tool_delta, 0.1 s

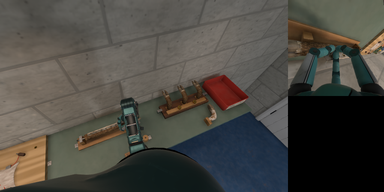R -139 764 324, -52 85 -14, -78 -53 -32, 3, tips 0 -12 153, 7 4 153, -8 5 153. Base. Head 17 54. Camera 860, 0 81 59, 100 0 0

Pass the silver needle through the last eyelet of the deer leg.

R500500500500500500497t500506497i496498498m502500499 B500500500
